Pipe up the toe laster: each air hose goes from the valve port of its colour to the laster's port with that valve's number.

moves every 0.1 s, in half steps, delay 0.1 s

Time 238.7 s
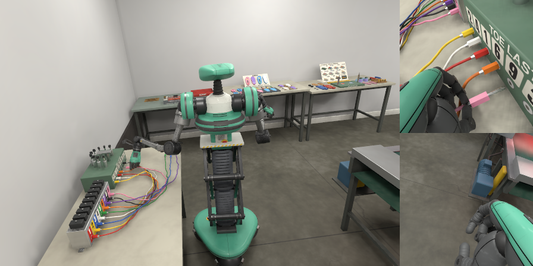C524 R626685713491594532599512491007t518531606i518563608m506543574r490540566l478539560e598690633 L351732632466594509493488599000t518462606i519445608m507455562r490457556l478459551e438685608

hold
hold
L494500496
L487500495
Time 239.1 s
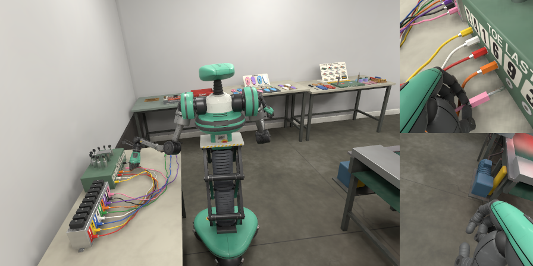C524 R626686713491594532599512491007t518531606i518563608m506543574r490540566l478539560e598690633 L350732632466594509493488599000t518462606i519445608m507455562r490457555l478458550e438685608

L485498496
L486498498
L485498496
L485496496
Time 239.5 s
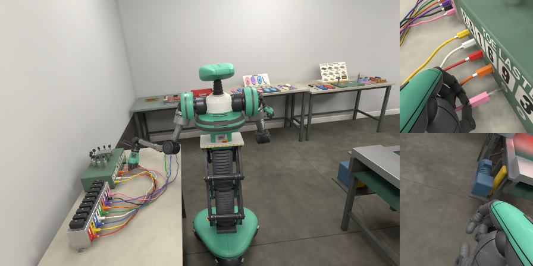C524 R626686713491594532599512491007t518531606i518563608m506543574r490540566l478539560e598690633 L347732631466594509493488599000t518462606i519445608m507455562r490457555l478458550e435684609

hold
L497498499
hold
hold
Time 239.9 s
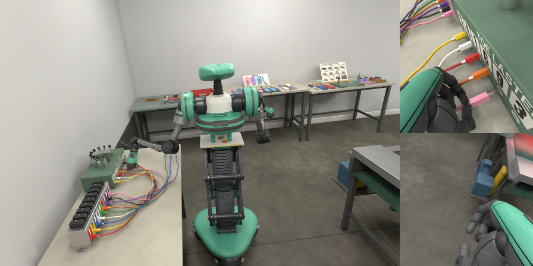C524 R626686713491594532599512491007t518531606i518563608m506543574r490540566l478539560e598690633 L346731630466594509493488599000t518462606i519445608m507455562r490457555l478458550e435684609

L486500498
L472500498
L466496499t502483489i503516489l501501501
L466496499t503480487i504518487
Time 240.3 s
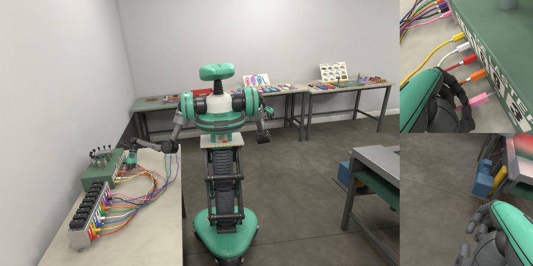C524 R626686713491594532599512491007t518531606i518563608m506543574r490540566l478539560e598690633 L343731630466594509493488599000t517462606i519445608m507455562r490457555l478458550e432683610

L467494500t505478485i505521485
L466494499t506476482i506523482
L464496499t506474480i506525479
L471498500t507472478i507526477
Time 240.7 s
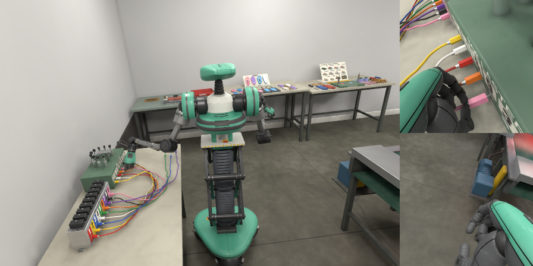C524 R627686713491594532599512491007t518531606i518563608m506543574r490540566l478539560e598690633 L341731630466594509493488599000t516461606i519445608m507455562r490457556l478459551e430682612

L484498499
L491500500i507526478
L497502499
L502502499
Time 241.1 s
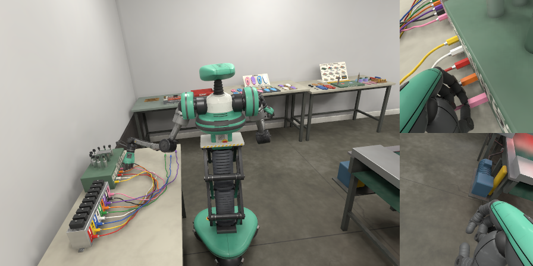C524 R626686713491594532599512491007t518531606i518563608m506543574r490540566l478539560e598690633 L340731630465593509493488599000t516461606i519445608m507455562r490457556l478459551e430682611

L504502498500500500500
hold
hold
Lt506474479
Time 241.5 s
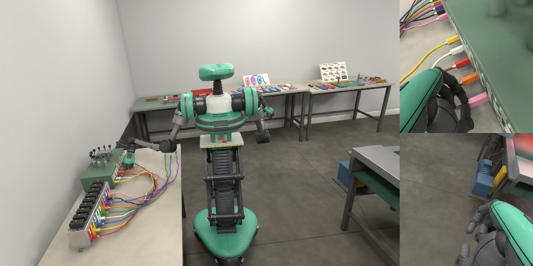C524 R625686713492594532599512491007t518531606i518563608m506543574r490540566l478539560e598690633 L340731630465593509493488599000t516461606i519445608m507455562r490457556l478459551e431682611

Lt505480485i505519485m500500503r500501502l500501501
Lt502495496i501505495m500501506r500502506l501502506
Lt501507502i499494500m499501511r500501506l501502505
Lt501508501i499492500r500502508
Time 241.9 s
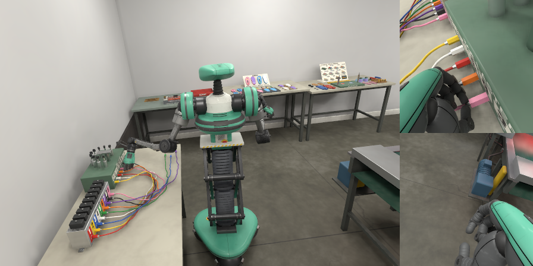C524 R626686713492594532599512491007t518531606i518563608m506543574r490540566l478539560e598690633 L340731630465593509493488599000t517463606i519444607m507457569r490459561l479461555e431682611

Lt501508501i499492501r500501505l500500502
Li499492501r500501503l500500502
Lt500501500r500500501
L501496497i499494502r500500501l500500502
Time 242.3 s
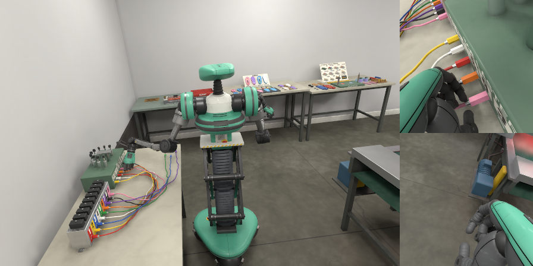C524 R626686713492594532599512491007t518531606i518563608m506543574r490540566l478539560e598690633 L341731631465593509493488599007t518470607i518439607m506456574r490460565l478461558e431682611

L505480497i499494502e499496489
L517460503t500499500
L540438523l501500501
L563430539500502500500i500503500
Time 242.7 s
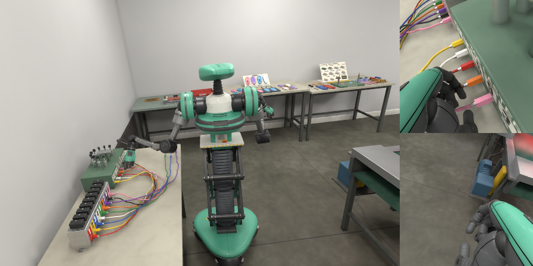C524 R625685713492594532599512492007t518531606i518563608m506543574r490540566l478539560e598690633 L345723632465593509493488599009t518469607i517433609m506456574r490460566l478461559e433682609

L569446547498514501500i500504499
L567470548498528501500e533506471
L557486541498540501500e533500458
L552496535498550501500e536496450
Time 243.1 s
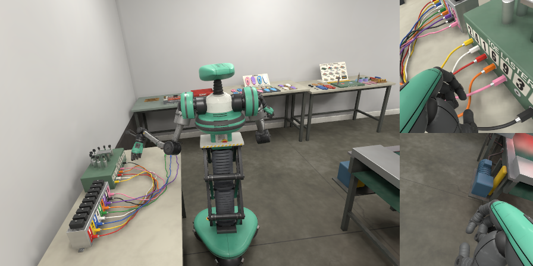C524 R626686713492594532599512491007t518531606i518563608m506543574r490540566l478539560e598690633 L359715642466593514512490599007t518469607i518436608m506456574r490460566l479461560e440684603

L552502535498554501500i500501500e537492447
L555504536497554504500e531486443
L560506538497552504500e515470433
L565510538499552503500e495450425
